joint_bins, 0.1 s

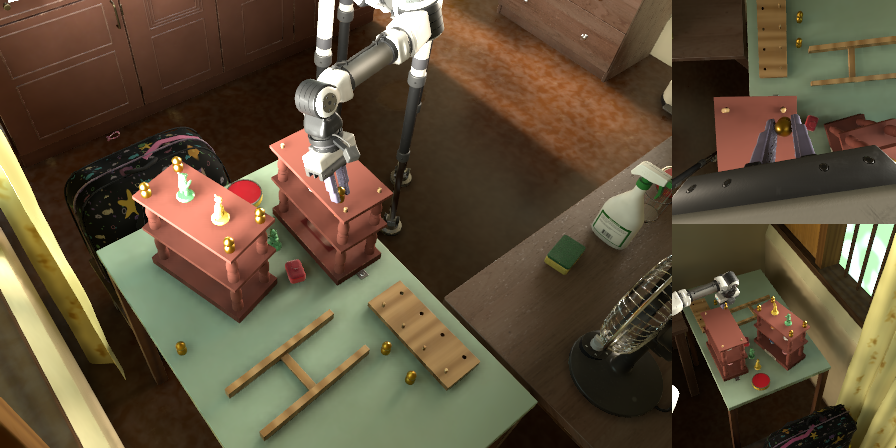R joints -35 110 102 65 -94 -89 87, 904 95 297, 15 30 -94, 91 -42 1, 21. Torso joints 664. Base. Camera 1736 261 1276, -60 -12 -79, -26 96 5

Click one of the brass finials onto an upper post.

128 129 130 128 127 129 128 1 128 128 128 128
